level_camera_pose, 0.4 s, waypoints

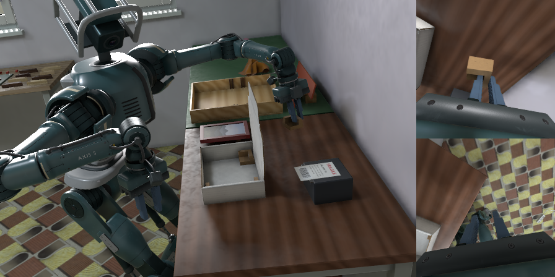R -211 599 821, -1 100 0, -72 -1 -70, 32. L 231 618 1291, 17 97 -14, 92 -11 38, 14. Base. Camera 747, -5 46 89, 99 12 0
R447650455499600500428499430032 L558654573517597486592489538014 B500500500

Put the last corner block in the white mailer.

L528639596518598497566490575012
